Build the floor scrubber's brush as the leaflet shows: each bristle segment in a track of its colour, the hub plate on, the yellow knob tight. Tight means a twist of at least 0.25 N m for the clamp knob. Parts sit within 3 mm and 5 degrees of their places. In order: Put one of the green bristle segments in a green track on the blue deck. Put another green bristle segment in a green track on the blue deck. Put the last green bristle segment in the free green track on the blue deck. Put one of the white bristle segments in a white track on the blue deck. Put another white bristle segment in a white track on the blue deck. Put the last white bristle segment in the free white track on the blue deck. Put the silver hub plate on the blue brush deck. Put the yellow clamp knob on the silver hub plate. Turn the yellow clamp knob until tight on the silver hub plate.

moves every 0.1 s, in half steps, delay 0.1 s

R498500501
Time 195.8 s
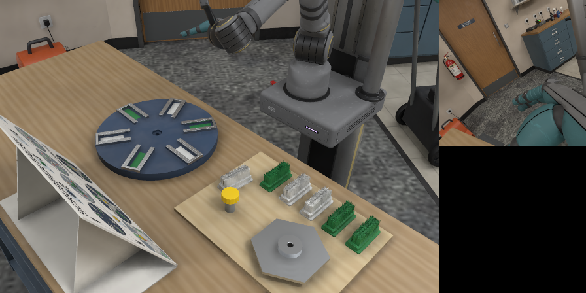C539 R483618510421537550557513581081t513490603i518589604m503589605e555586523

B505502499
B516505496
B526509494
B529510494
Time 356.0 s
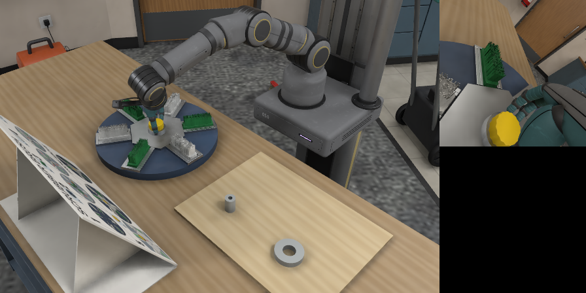C539 R456670481500600500503500600051t510508604i519572606m503570605e517612504

R501500502500492500500i499498500e500492510
R498500501500460500500t501501500
R498498501500424500500
R500498500500396500500
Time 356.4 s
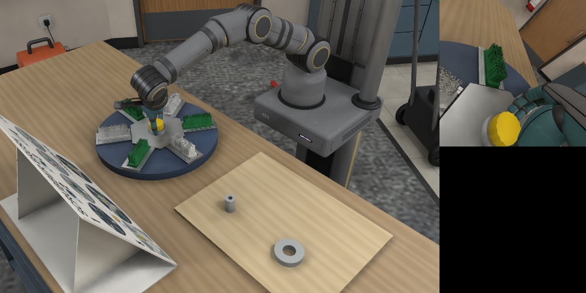C539 R455670481500600500493500600051t512507604i518571606m503571605e518611505

R503498500500392500500
R503498500500420500500
hold
hold
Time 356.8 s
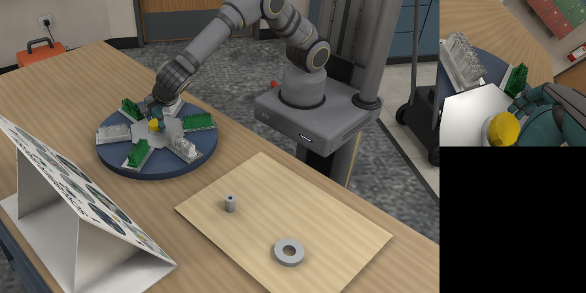C539 R456670481500600500444500583051t512508604i518571606m503571605e525598511

R500500500
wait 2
Rt501504500i500497499m500497500
R500500503t501506501i500495500m500495501
Ri500495500m500495500
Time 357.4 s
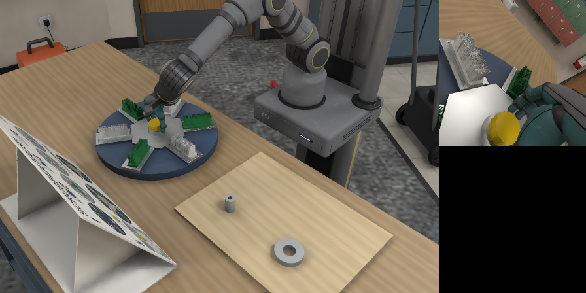C539 R456670481500600500441500581049t512508604i518570605m503570605e527597512

Rt500504500i500495500m500495500
Rt500504500i500495500m500495500
R498500501500502500500t500504500i500495500m500495500
R498500501500514500500t500499500i500501500m500495500
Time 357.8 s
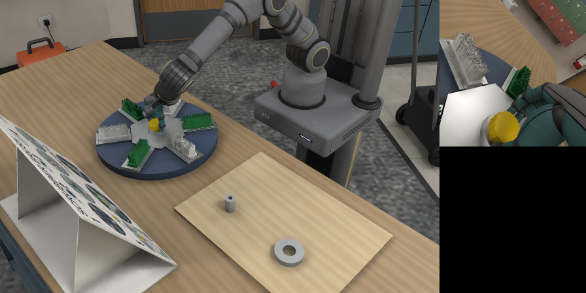C539 R456670481500600500441500581037t513514605i518564605m503564605e527597513

R498500501500528500500t500508499i500496499m500497499
R500500500500538500500t502524494i499486497m500493498
R500500500500544500500t504537486i499477493m500488495
R498500501500546500500t504530490i499481495m500489496
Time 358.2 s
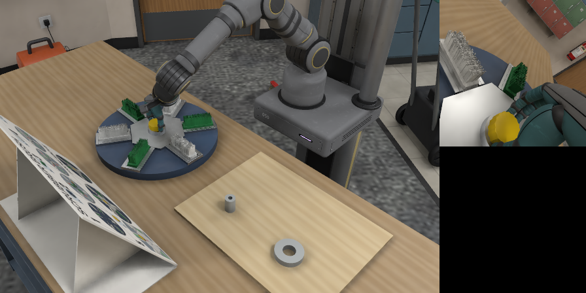C539 R456670481500600500453500588034t511516604i518562605m503562606e525600510

R498500501500546500500t505528491m501489496
R500500503500546500500t508532489i499480494m501488496
R501500502500546500500t511535486i499478492m501486495
R501500502500546500500t513537485i498477492
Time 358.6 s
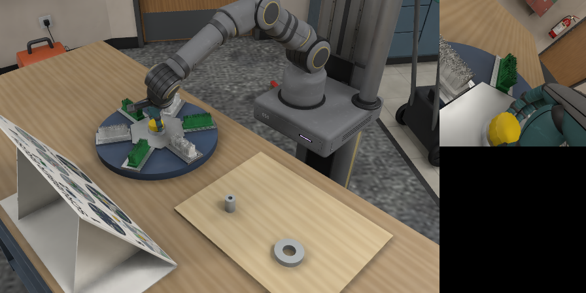C539 R456670481500600500473499596032t506517604i519560605m503562605e522604507

R501500502499546498500
R501498502499534498500t516536485
Rt518536484m500485494
Rt520536484
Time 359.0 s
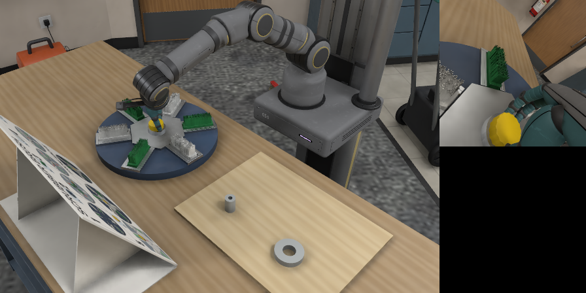C539 R455670481500600501496499600030t502518603i520559605m504562605e518611504

R500498500500496500500
Rt521536484
hold
Rt521537484i497477492
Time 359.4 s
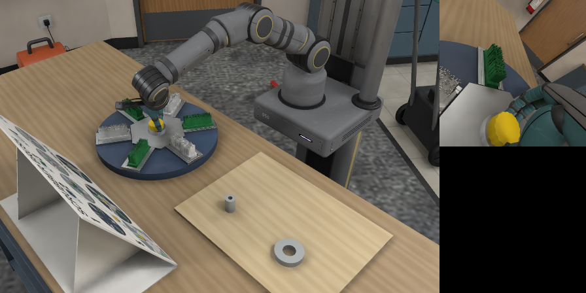C539 R456670481500600501495499600030t504518603i520560605m503562605e519610504

hold
R496498501t513522494i498487496m500492497
R492498503496502501500t500502500i501498500m500503502
R491498502496488501500t499499500i501500500m500505502
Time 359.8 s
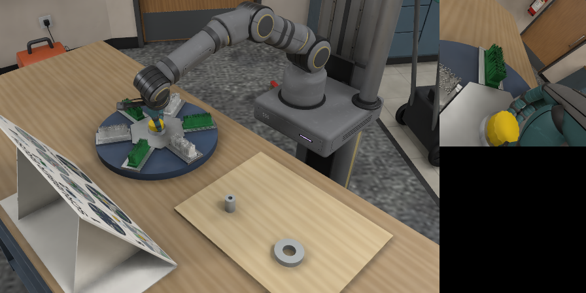C539 R456670481500600501494499600029t505518603i519561605m503558604e519610504

R492498503496458501500t500498500i500501500m500505501
R496500501497426500500t501499500i500501500m500505500
R498500501500406500500t502498500i500502500m500504500
R501498502500412500500t504492500i500508500m500508500
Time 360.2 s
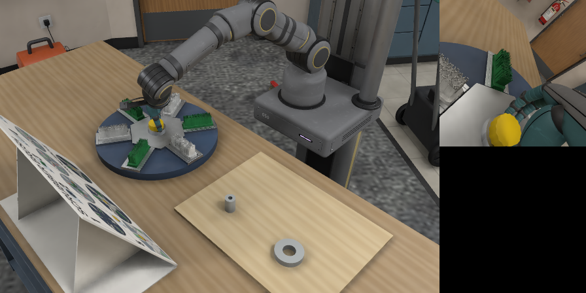C539 R455670481500600499478501597036t503514604i520562605m503564605e521605507

R501498502500438500500t507490500i499509500m500508500
Rt508493500i499506500m500505500
Rt505499501i499502500m501500500
R500500500t502502501i499500500m500499500
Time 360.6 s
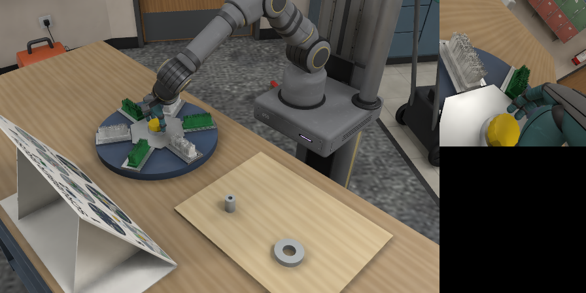C539 R455670481500600499442501582053t510506604i519570605m503572605e527597512

Rm500499500
hold
Rt501504500i500495500m500495500
hold
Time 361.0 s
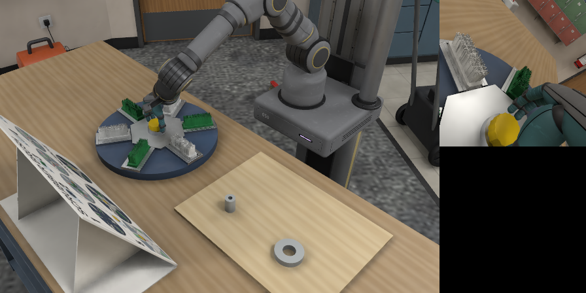C539 R455670481500600499441501581049t512508605i518569605m503570605e527597512

R498500501t500504500i500495500m500495500
Rt500504500i500495500m500495500
Rt500504500i500495500m500495500
Rt500504500i500495500m500495500
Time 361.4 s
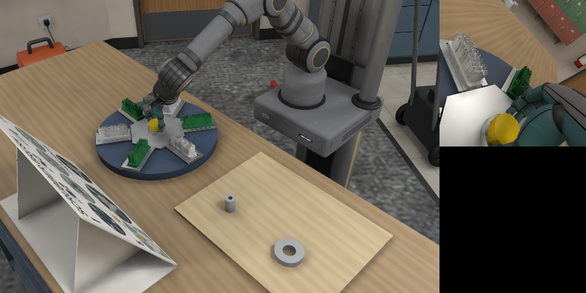C539 R455670481500600499441501581039t513512605i518564605m503564606e527597512

Rt500499500i500495500m500494500
Ri499500500m500497500
Rt501514497i499492498m500496498
Rt502531492i499484495m500492496
Rt504541485i499475491m501486494
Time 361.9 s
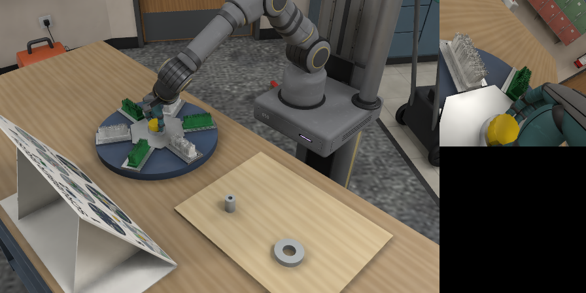C539 R455670481500600499441501581035t513513604i517560605m503561606e527597512

Rt504538485m501485494
Rt504539485i500474490m501483494
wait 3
R500500500500506500500
R500500500500520500500
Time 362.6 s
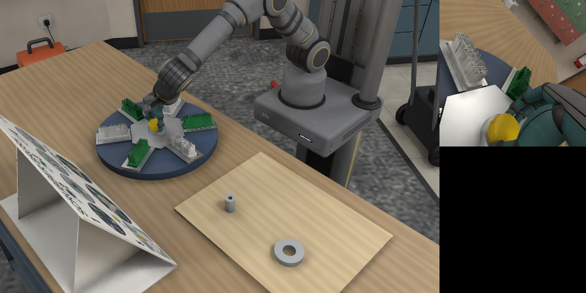C539 R455670481500600499441501581033t513514605i519559605m504561606e527597512

R500500500500532500500
R500500500500540500500
R501500502500544500500
R501500502500546500500t509539484i498476491m499482493
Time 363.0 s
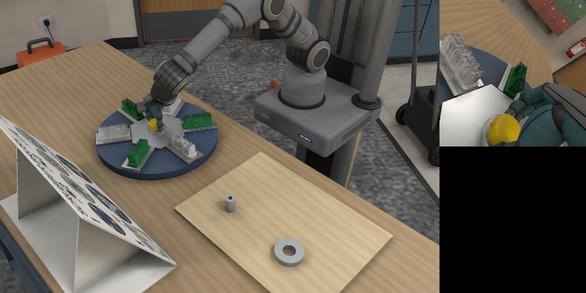C539 R455670481500600499452500588033t509515604i519558605m505562606e525599510

R501500502499548498500
R501500502499548498500
R498500501499548498500t513538485
R498500501500546500500t515538485
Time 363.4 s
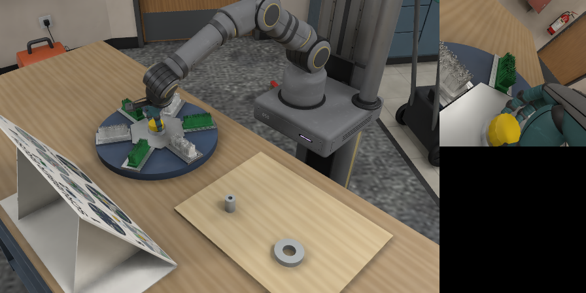C539 R455670481500600500476500597030t505516604i524556605m503561606e522605507

R500500500500540500500t518538484i492478490
hold
R500498500500498500500t522538484i494477490m501482493
Rt523539484m501483493
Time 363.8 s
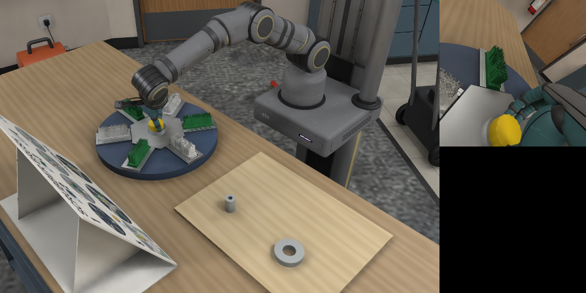C539 R455670482500600501497499600031t501516603i516558605m503561606e519610504

Rt524539483i502476491
hold
R494500499
R490500500498502501500t517537485m500489495
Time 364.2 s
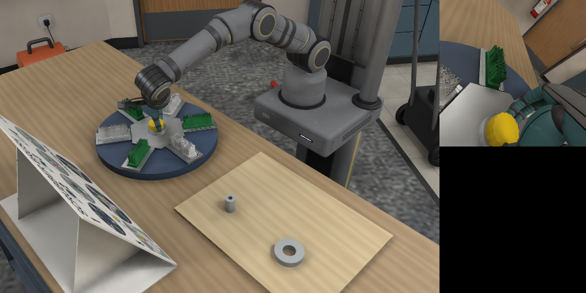C539 R457670481500600501492499600029t508516604i520559605m504556604e520609504

R487500500t508517497i497488497m500496499
R484500499t499500500i498500500m500501501
R483500498497478500500t499499500i499501500m500502500
R486500498497446500500t501499500i500502500m500502500
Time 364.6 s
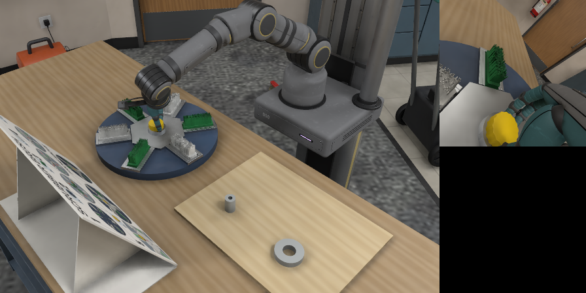C539 R456670481500600501492499600031t505515604i519560605m504557605e520609504

R492500499498418501500t502499500i500502500m501501500
R497500500498402501500t502498500i500504500m501502500
R500500500500396500500t505494500i500509500m501509500
R501500502500394500500t507493500i499509500m500514500
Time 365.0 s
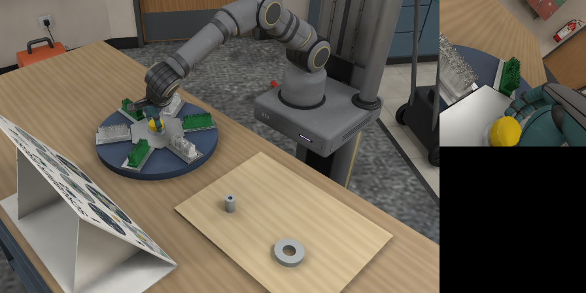C539 R454670481500600499453500588040t506511604i519564606m504561605e526598510

R503500500500416500500t507495500i499505500m499509500
R503498500500448500500t503499500m499502500
Rt501502500i499500500
R500500500500492500500
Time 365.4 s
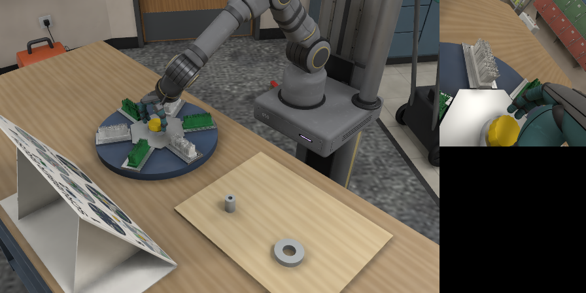C539 R455670481500600500420500560053t513506604i518570606m503572605e532592515

hold
hold
Rt500503501i500499500m500499500
Rt500506501i500495500m500495500
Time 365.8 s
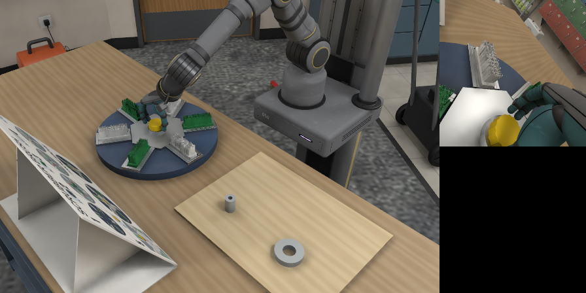C539 R455670481500600500419500559051t513507604i518570606m503571605e532592516

hold
R498500501t500504500i500495500m500495500
Rt499499500i500495500m500495500
Ri500494500m500495500
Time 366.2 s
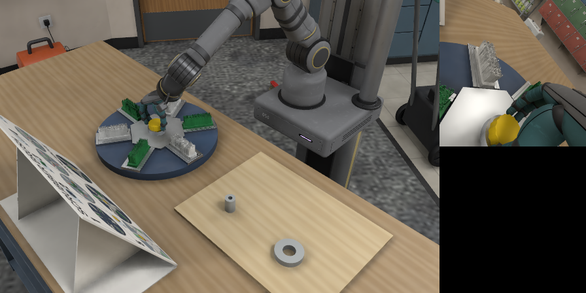C539 R455670481500600500419500559041t513511605i518565606m503565605e532592516

Ri500494500m500495500
Ri500494500m500495500
Ri500494500m500495500
Ri500499500m500495500
Rt500504499i500497499m500499499
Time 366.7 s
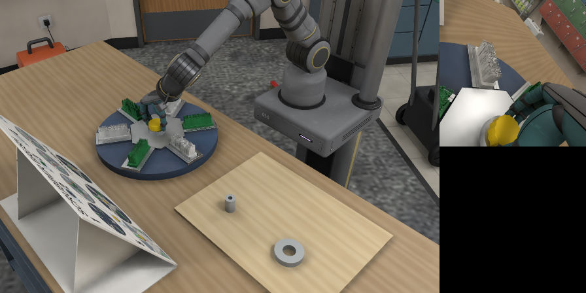C539 R454670481500600500419500559037t513509605i518558606m503558606e532592516

Rt501521497i499487496m500495498
Rt503535491i499478492m500490496
Rt504540486i499474489m501486495
Rm501486494
Rt504540485i499472488m501483494
Rm501483493
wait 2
R500500500500510500500
R500500500500522500500
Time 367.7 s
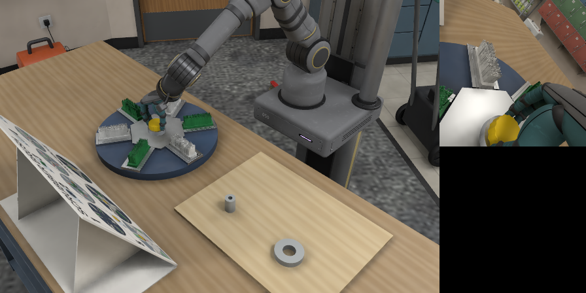C539 R455670481500600500420500560033t513513605i518557606m504559606e532592515

R500500500500534500500
R500500500499540498500
R500500500499542498500
R501500502499544498500e475526484
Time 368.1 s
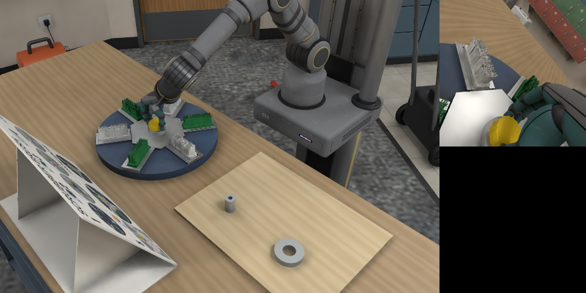C539 R454670481499600500432500574033t507513604i519556606m505559606e529595512

R502500503499538498500t512540485m499481492
R502500503499530498500
R505500504499524498500t517540485
R501498502500494500500
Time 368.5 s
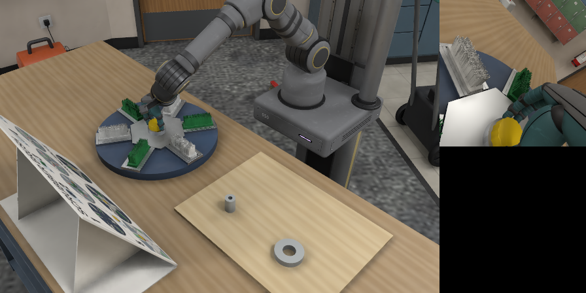C539 R454670481499600500444499583032t502513603i519555606m504560606e527598511

Rt521541484
hold
R501498502
Rt520541484
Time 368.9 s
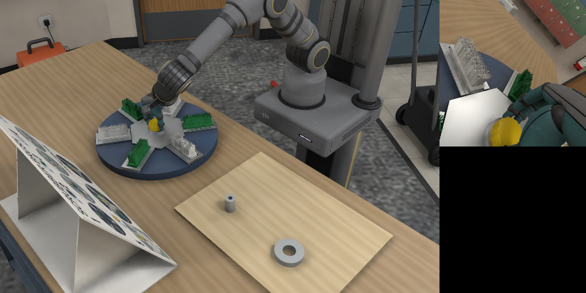C539 R454670481498600500440499580032t504513604i519555606m503559606e527597511

Rt513524495i498484494m500489496
Rt501502500i500498500m500499500
Rt500499500i500501500m500501500
Rt500499500i500502500m500502500
Rt500499500i500502500m500503500
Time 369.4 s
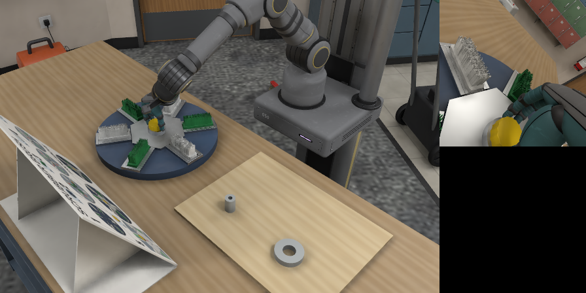C539 R454670481499600500440499580035t504511604i519556606m503560606e527597511

Rt500498500i500502500m500503500
Rt503496500i499509500m500507500
Rt506494500i499513499m500511499
Rt506491500i499516499m500515499
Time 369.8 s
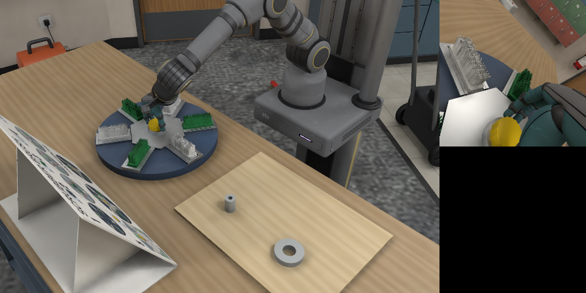C539 R454670481499600500441499581044t506508604i519563606m503566606e527597511

Rt505489500i499517499m500516499
Rt503486500i499514500m500517500
Rt502488499i499510500
Ri500507499
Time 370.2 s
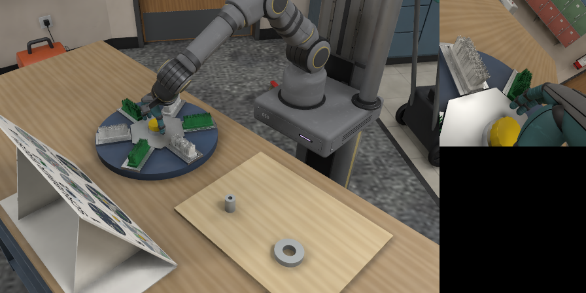C539 R454670481499600500441499581079t512493604i518584605m503586606e527597511

Ri500504499
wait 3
R500498500t500501500
R500490500
R498474501
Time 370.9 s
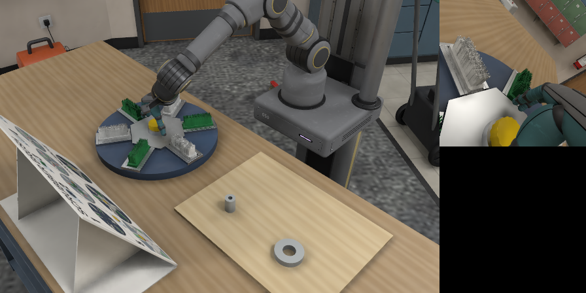C539 R454670481499600500441499581081t512489603i518589604m503590605e527597511

R500456500500494503500
R501444502500484507500
R505436504501474514500
R510434507502466519500
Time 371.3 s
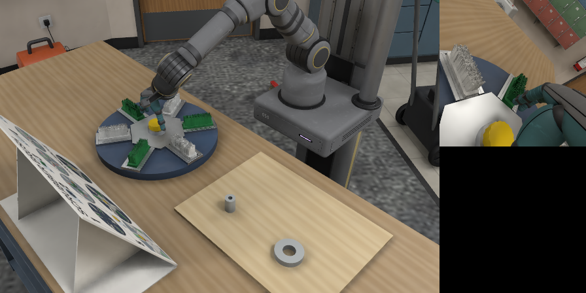C539 R454664481497600500437498578081t512490603i518589604m503590605e531594513

R516434508500462523500
R521436512498460521500
R525438514497458522500
R529440516496458521500
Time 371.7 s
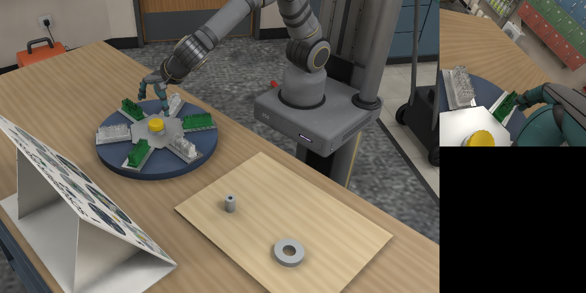C539 R456655482487599498425491566081t512490603i518589604m503590605e538588518

R533442518496460521500
R534444519496460521500
R532448519494464519500
R526456515493468518500
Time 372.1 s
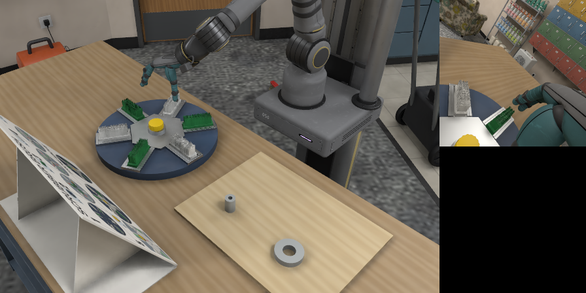C539 R461644485475596491413482546081t512490603i518589604m503590605e555581530

R518468511494476512500
R510480507
hold
hold
